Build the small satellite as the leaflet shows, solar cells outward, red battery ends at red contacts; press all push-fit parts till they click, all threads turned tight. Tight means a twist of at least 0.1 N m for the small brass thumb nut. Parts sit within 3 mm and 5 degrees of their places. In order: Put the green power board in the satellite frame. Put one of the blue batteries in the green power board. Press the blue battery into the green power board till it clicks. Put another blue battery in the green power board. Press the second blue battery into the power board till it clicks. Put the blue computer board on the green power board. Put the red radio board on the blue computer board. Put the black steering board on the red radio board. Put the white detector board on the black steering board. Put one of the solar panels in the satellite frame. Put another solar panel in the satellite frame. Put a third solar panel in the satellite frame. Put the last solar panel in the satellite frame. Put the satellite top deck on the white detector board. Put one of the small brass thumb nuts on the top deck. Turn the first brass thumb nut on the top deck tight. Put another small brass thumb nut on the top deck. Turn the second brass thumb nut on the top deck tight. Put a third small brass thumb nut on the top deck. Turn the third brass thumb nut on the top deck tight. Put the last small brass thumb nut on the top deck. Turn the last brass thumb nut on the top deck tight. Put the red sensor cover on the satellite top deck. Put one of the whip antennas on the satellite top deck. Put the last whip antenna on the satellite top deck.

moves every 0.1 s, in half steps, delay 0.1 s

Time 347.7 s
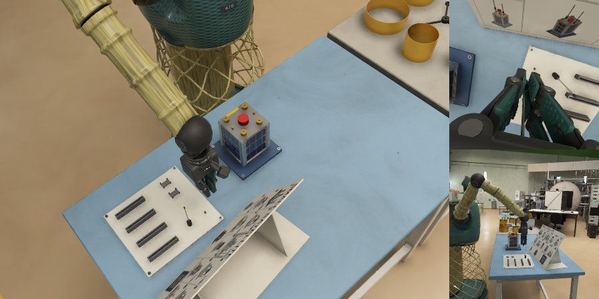C555 R470760407500600500424500435007e400630474

R563430599e520440560
R567438604500500500500e525444559
R567440604e525448559
R566440606e524452557
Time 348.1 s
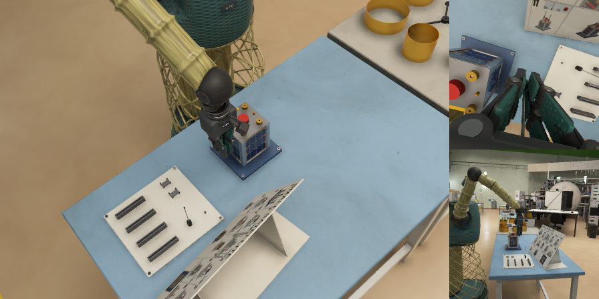C555 R483745428500600499424499436007e406616488

R568442607e524456557
R567452604e529460554
R563472599e536468544
R551514578e543486519
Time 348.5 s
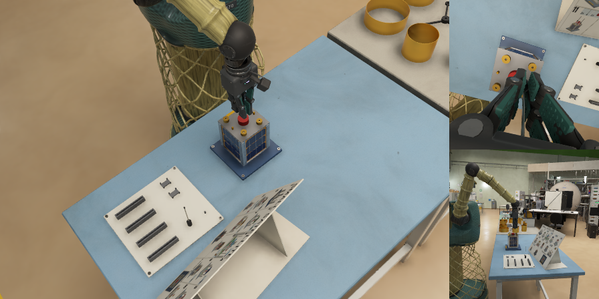C555 R497735451500600499423499436007e412607500

R536550551
R519562525
R508552510
R501528506
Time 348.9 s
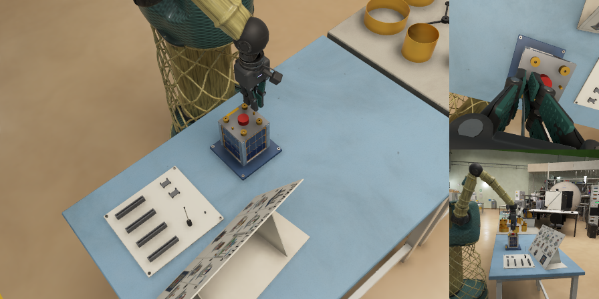C555 R502746457500600500423500436007e421608498

hold
hold
hold
hold
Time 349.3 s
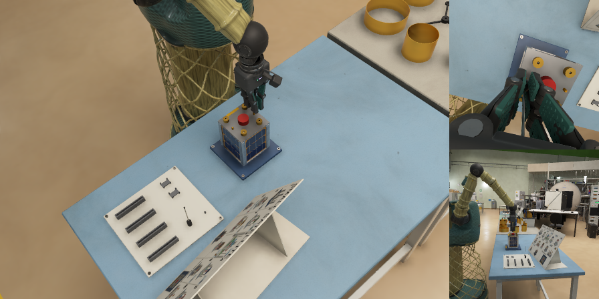C555 R502747458500600500424500436007e422608498

R500500500
R500500500
R500502500
hold
R500500500
hold
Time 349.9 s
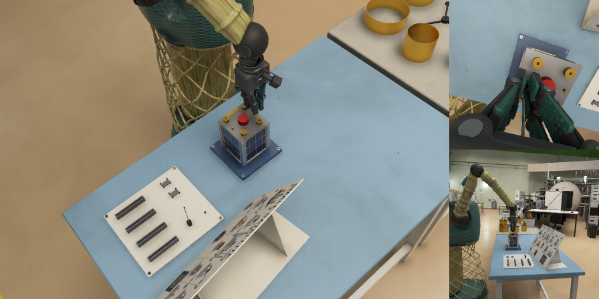C555 R502748458500600500424500436007e422609498

hold
R500500500
R498502499
R498506499503500499500
R500510500
R500512500
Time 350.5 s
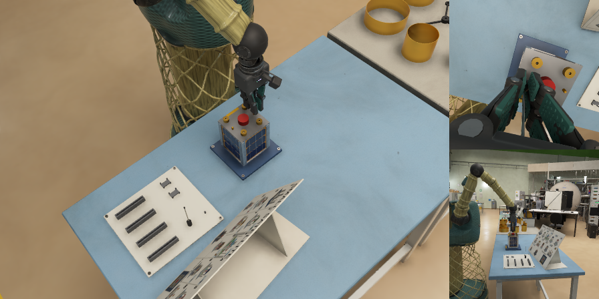C555 R501748457500600501424501436007e422609496

R502510501
R502510501
R500510500
R500512500
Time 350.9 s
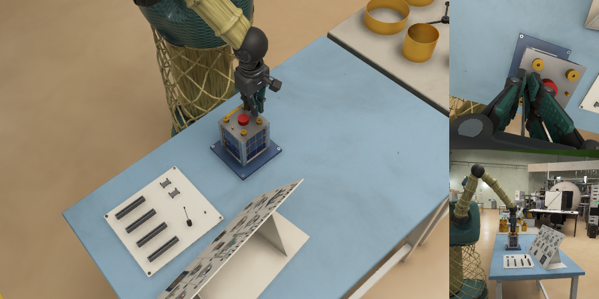C555 R501751457500600501424501436007e423610495

R500512500
R500512500
R500500500
hold
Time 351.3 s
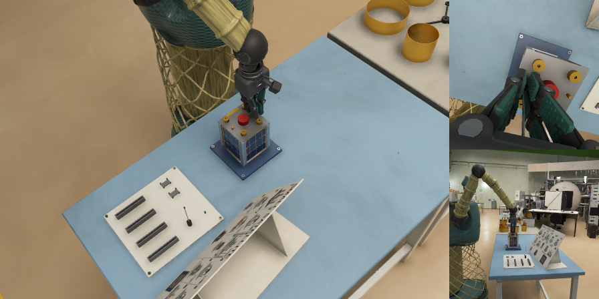C555 R501752457500600501424501436007e424610495

hold
hold
hold
hold
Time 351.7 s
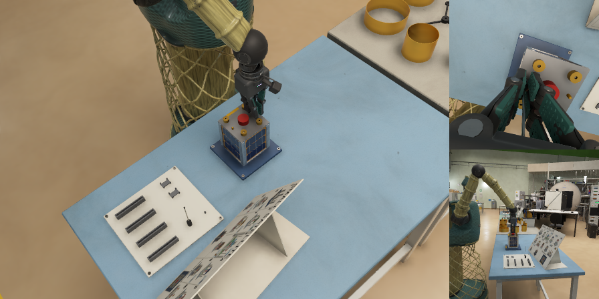C555 R501752457500600501424501436007e424610495

R500498500500500500512
hold
hold
hold
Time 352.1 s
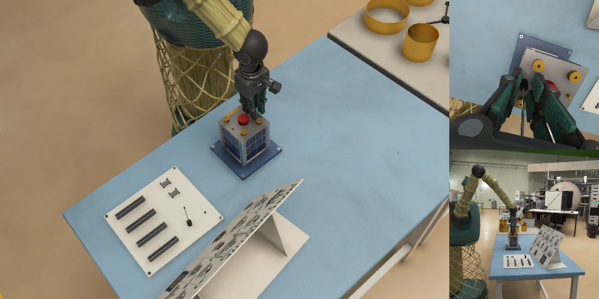C555 R501752457500600501424501436019e424610495

hold
hold
R500478500
R499450502
R497418501
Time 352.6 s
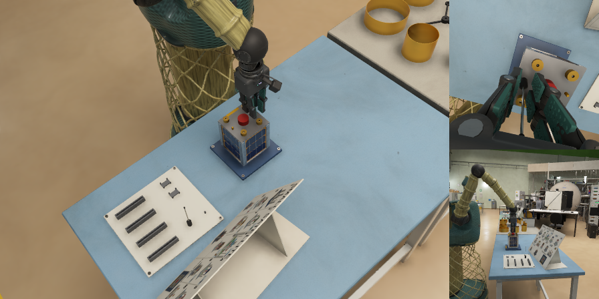C555 R501749457500600501424501436019e423610496

R495398497499502502515e449478540
R486388478
R472396456500500500500
R449438429
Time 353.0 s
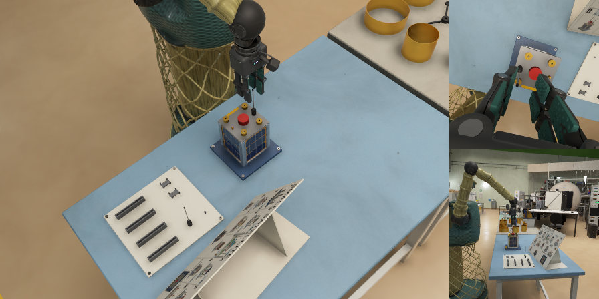C555 R498724453500600500423500436034e408605505

R433488406e449524468
R430530397e462536450
R431552399e472540445
R432562405499500502500e478542444
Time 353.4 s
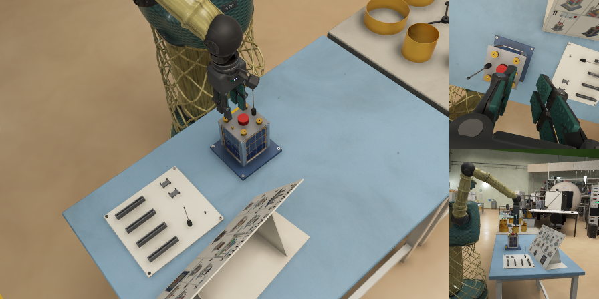C555 R485726435501600501423501436034e401610499

R433562406e478544444
R432564405e480548445
R433566403e481550446
R432566405e482552444
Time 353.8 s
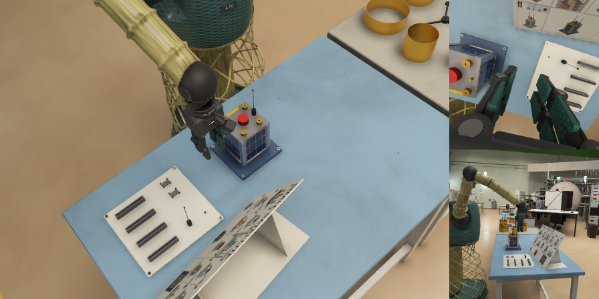C555 R471739414500600501423501436034e395620486

R433566406e484554445
R438578414e490558444
R447592425e496560446
R462600445e503558449
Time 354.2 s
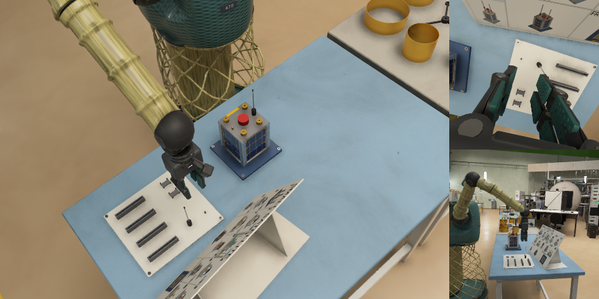C555 R457755395500600502423501436034e392632474

R477598467e509552455
R489578485e510538468
R496554495497500501500e509524480
R500526500
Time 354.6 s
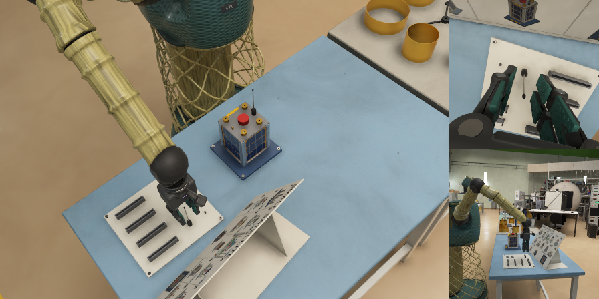C555 R453773389500600501423501436034e393643465

R502508501
hold
hold
hold
hold
